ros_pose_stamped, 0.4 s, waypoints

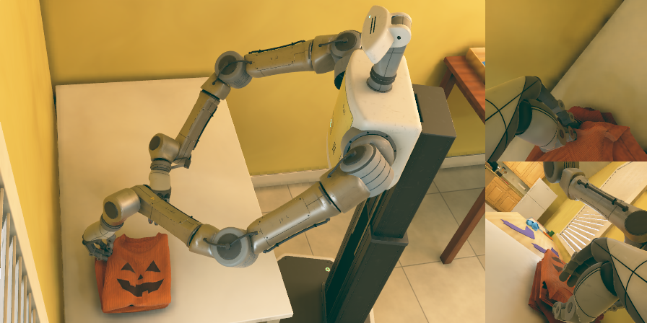R 606 96 868, 3 57 -82, -10 82 56, 32, tips 15 26 134, 24 75 135, 7 75 135, -11 76 132. L 747 222 847, -27 6 -96, -96 -2 27, 0, tips 17 -43 134, 26 -56 136, 5 -44 131, -12 -50 131. Base. Camera 473 1230 2365, -6 -69 -72, -99 -5 12
right_pose: {position: {x: 0.6058, y: 0.0961, z: 0.8685}, orientation: {x: -0.044, y: 0.954, z: 0.295, w: 0.031}}
right_gripper: {position: 0.0325}
right_thumb: {thumb_x: 0.0146, thumb_y: 0.0264, thumb_z: 0.1339}
right_index: {index_x: 0.0244, index_y: 0.0751, index_z: 0.1350}
right_middle: {middle_x: 0.0069, middle_y: 0.0751, middle_z: 0.1352}
right_ring: {ring_x: -0.0115, ring_y: 0.0757, ring_z: 0.1318}
left_pose: {position: {x: 0.7465, y: 0.2218, z: 0.8467}, orientation: {x: 0.705, y: -0.695, z: -0.121, w: 0.074}}
left_gripper: {position: 0.0000}
left_thumb: {thumb_x: 0.0173, thumb_y: -0.0434, thumb_z: 0.1344}
left_index: {index_x: 0.0261, index_y: -0.0556, index_z: 0.1362}
left_middle: {middle_x: 0.0045, middle_y: -0.0442, middle_z: 0.1310}
left_ring: {ring_x: -0.0115, ring_y: -0.0502, ring_z: 0.1314}
base: {forward: 0.0000, left: 0.0000, turn_left: 0.000}

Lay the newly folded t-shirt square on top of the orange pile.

right_pose: {position: {x: 0.6058, y: 0.0963, z: 0.8685}, orientation: {x: -0.044, y: 0.954, z: 0.295, w: 0.031}}
right_gripper: {position: 0.0322}
right_thumb: {thumb_x: 0.0144, thumb_y: 0.0264, thumb_z: 0.1339}
right_index: {index_x: 0.0244, index_y: 0.0752, index_z: 0.1350}
right_ring: {ring_x: -0.0115, ring_y: 0.0758, ring_z: 0.1317}
left_pose: {position: {x: 0.7472, y: 0.2216, z: 0.8522}, orientation: {x: 0.705, y: -0.695, z: -0.121, w: 0.074}}
left_thumb: {thumb_x: 0.0225, thumb_y: -0.0808, thumb_z: 0.1137}
left_index: {index_x: 0.0186, index_y: -0.0302, index_z: 0.1234}
left_middle: {middle_x: 0.0052, middle_y: -0.0417, middle_z: 0.1299}
left_ring: {ring_x: -0.0115, ring_y: -0.0510, ring_z: 0.1317}
base: {forward: -0.0001, left: -0.0001, turn_left: 0.000}
